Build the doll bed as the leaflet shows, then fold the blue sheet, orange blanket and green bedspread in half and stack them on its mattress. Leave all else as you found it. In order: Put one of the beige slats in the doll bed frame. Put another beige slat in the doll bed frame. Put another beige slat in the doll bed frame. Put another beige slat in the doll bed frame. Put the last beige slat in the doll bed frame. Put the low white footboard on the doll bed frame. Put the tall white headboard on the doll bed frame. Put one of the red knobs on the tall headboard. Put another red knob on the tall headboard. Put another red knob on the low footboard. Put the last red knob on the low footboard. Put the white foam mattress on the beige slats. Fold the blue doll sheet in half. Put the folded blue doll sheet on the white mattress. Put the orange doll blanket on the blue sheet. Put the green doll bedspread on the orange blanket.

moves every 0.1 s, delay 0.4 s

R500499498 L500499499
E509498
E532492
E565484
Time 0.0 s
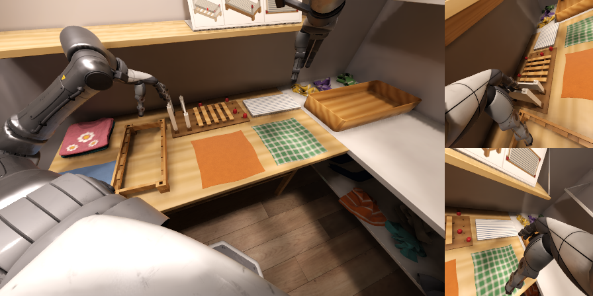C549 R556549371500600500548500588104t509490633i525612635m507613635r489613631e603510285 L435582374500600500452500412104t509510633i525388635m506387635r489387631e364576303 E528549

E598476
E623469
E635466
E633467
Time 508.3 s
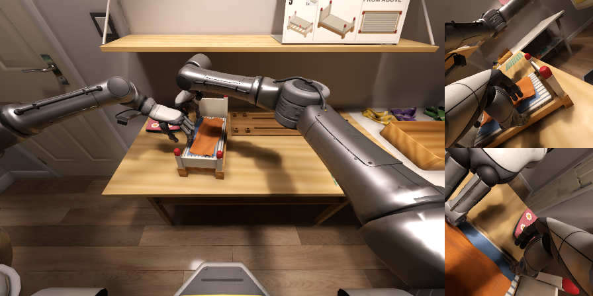C545 R463598399520595524402519508040t514523634i524579636m507579636r488580631e548548334 L459597360519598504402519508040t514477634i525421635m507421636r489420631e365552300 E500545

R493488498501500504500 L494487499500500504500i500499500
R496492499e496497499 L496492499t500501500
R499496498500500501500e496496500 L499496499500500501500
hold
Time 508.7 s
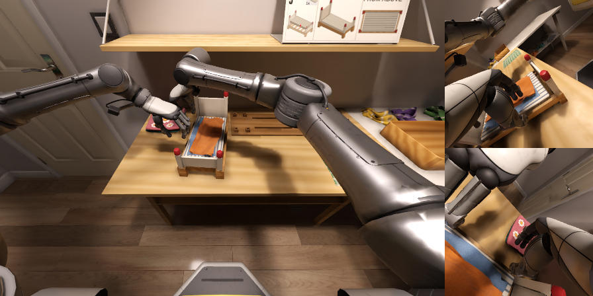C545 R458590398513596526401511508044t514521634i524581636m507581636r488582631e548546334 L454590360511599504401511508044t514479634i525419635m507419636r489418631e365545299 E500545

hold
hold
R501499499
hold
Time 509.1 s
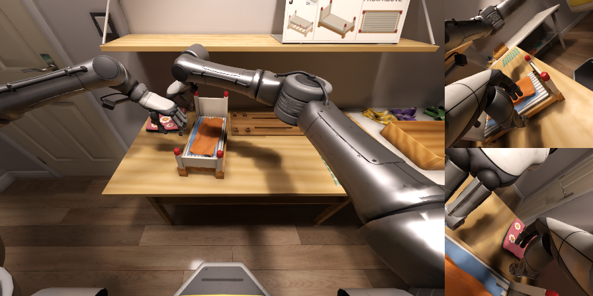C545 R456589398511596527401509508045t514520634i524582636m507582636r488582631e548545334 L453589360509599504401509508045t514480634i525418636m507419636r489418631e365544299 E500545

B500495500
B500485500
B500473500
B500463499
B500453499
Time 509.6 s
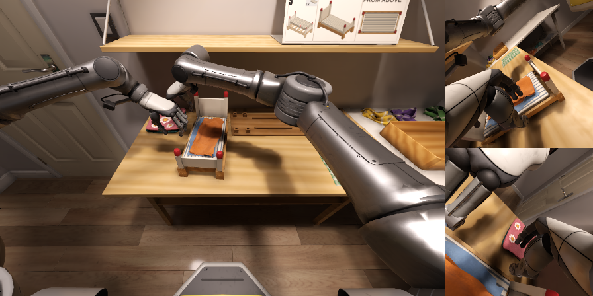C545 R456590398511596527401509508045t514520634i524582636m507582636r488582631e548545334 L453589360509599504401509508045t514480634i525418636m507419636r489418631e366544299 E500545

B500446499
B499440500
B499437499
B500436499
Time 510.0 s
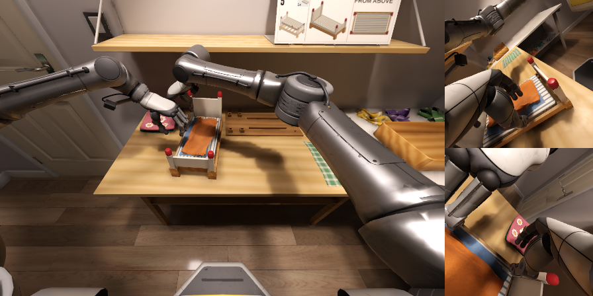C545 R457590398511596527401509508045t514520634i524582636m507582636r488582631e552545334 L454589360509599504401509508045t514480634i525418636m507419636r489418631e369544299 E500545

B500437499
B500439499
B500444499
B500451499
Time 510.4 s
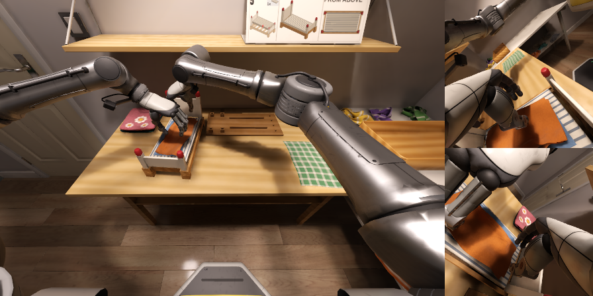C545 R457589398511596527401509508046t514520634i524582636m507582636r488582631e552545335 L453589360509599504401509508045t514480634i525418635m507419636r489418631e368544299 E500545

B499459499
B500469499
B500480500
hold
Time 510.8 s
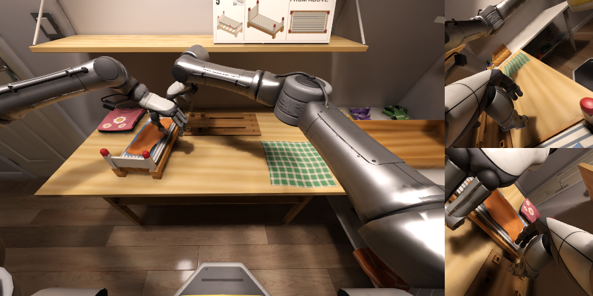C545 R456589398510596527401509508046t514520634i524582636m507582636r488582631e549545334 L453589360509600504401509508045t514480634i525418636m507419636r489418631e366544299 E500545

hold
hold
hold
hold
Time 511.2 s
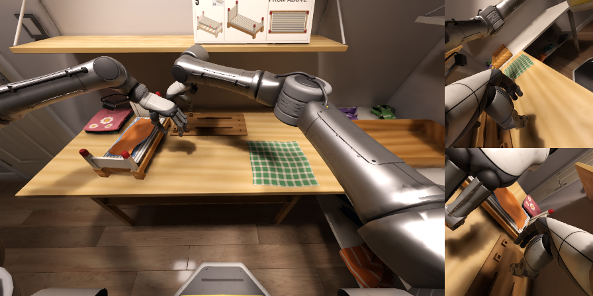C545 R456589398510596527401508508046t514520634i524582636m507582636r488582631e546545334 L452589360509600504401508508045t514480634i525418636m507419636r489418631e363544299 E500545

hold
hold
hold
R508499497 L508500497m500499500r500499500
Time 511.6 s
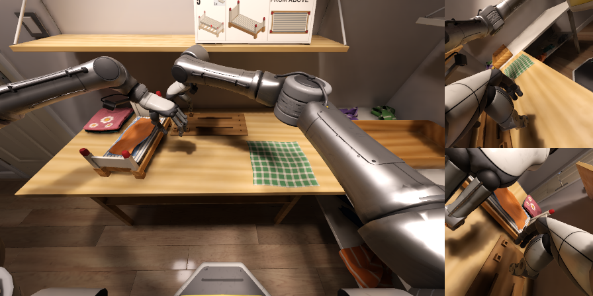C545 R456590398511596527401509508046t514520634i524582636m507582636r488582631e548545334 L453589360509599504401509508045t514480634i525418636m507419636r489418631e365544299 E500545

R517500495499500501500t500499500i500501500m500501500r500501500 L517500495t500501500i500499500
R527501494498499501500 L528501493500499501500
R534502492497499501500r500502500 L535501492m500499500r500499500
R538502491496499501500t500498500i500501500m500501500 L539502490499499501500t500502500i500499500m500499500r500498500
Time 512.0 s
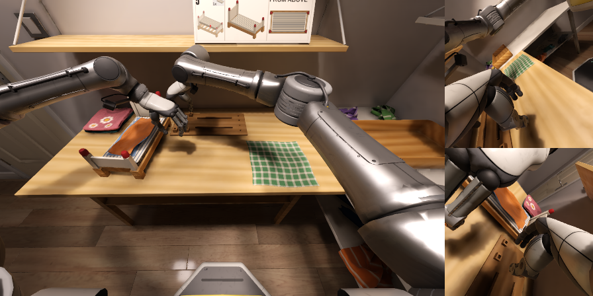C545 R457590398511596527401509508046t514520634i524582636m507582636r488582631e549545334 L453589360509599504401509508045t514480634i525418636m507419636r489418631e365544299 E500545

R540502491496499501500 L541503489499499502500i500499500r500499500e521500522
R541503491496499502500t500498500i500502500m500502500r501502500e538504496 L542502489i500498500m500498500r500498500e521499521
R542503490496500502500r501501500 L542502489500499501500i500499500r500499500
R542502490496500501500t500498500i500502500r500502500 L542503489t500502500i500498500r500498500
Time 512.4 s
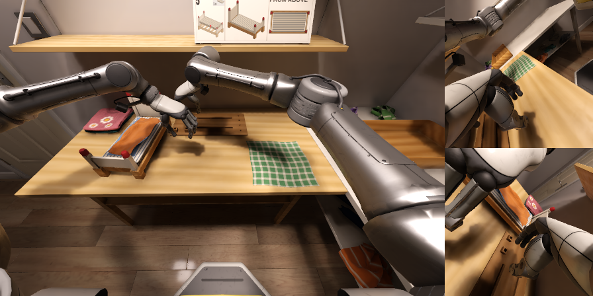C545 R469591395509597524401508507047t513519634i525583636m507583636r488583631e564548335 L466590357508600504401508507047t513481634i525418636m507417636r489417631e370545306 E500545

R541503491496499501500 L542503489500499501500t500501500i500499500r500499500
R540502491496499501500t500498500i500502500m500501500r500502500 L541503489t500502500i500498500m500498500r500498500
R541503491496499501500i500501500 L542502489500499500500m500499500r500499500e530500520
R541502490496499501500t500498500i500502500m500502500r500502500 L542503489499499501500t500502500i500498500m500498500r500498500
